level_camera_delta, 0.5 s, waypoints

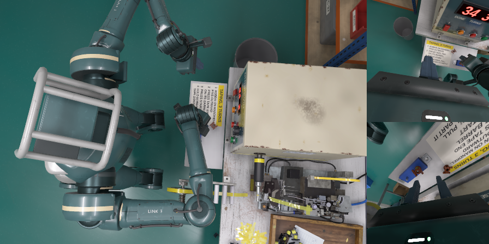R 67 1213 152, 28 94 -18, 55 0 84, 42. L 51 1053 366, 45 89 -4, -9 0 -100, 0. Base. Camera 2012, 0 99 16, 100 0 0

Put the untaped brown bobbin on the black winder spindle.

R541514532500533500500 L500500500500500500501 B500500500
